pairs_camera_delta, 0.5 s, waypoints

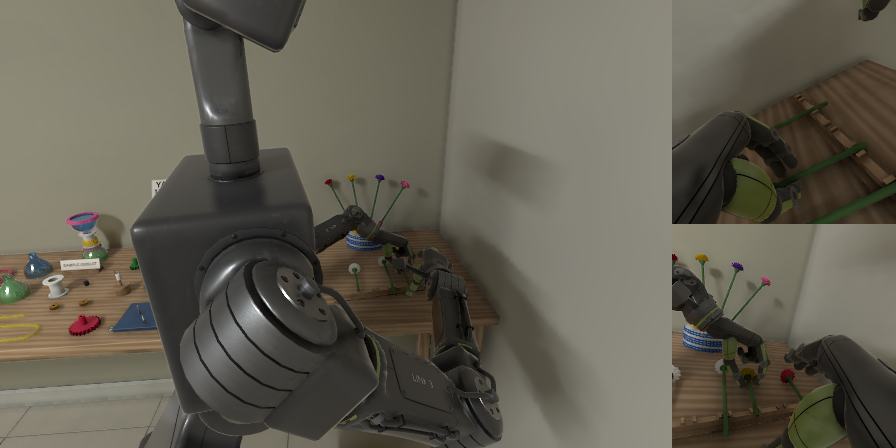R 207 129 967, -20 44 87, 40 -78 49, 96, tips 15 -12 123, 21 106 124, 4 106 125, -13 107 122, -28 104 102. L 208 138 1162, 30 95 13, -95 29 7, 14, tips 15 -33 124, 24 -62 125, 6 -61 125, -10 -40 66, -21 -39 59. Base. Camera 637, -4 -91 -41

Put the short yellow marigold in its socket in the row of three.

R: position x=+0 y=+0 z=+0 | L: position x=+1 y=+3 z=+1 rotation rx=+0.0 ry=+0.0 rz=+0.0 grip=-14 thumb thumb_x=-1 thumb_y=-5 thumb_z=+0 index index_x=+0 index_y=+8 index_z=+0 middle middle_x=+0 middle_y=+8 middle_z=+0 ring ring_x=+0 ring_y=+0 ring_z=+1 little little_x=+0 little_y=+0 little_z=+0 | base forward=+0 left=+0 turn_left=+0.0
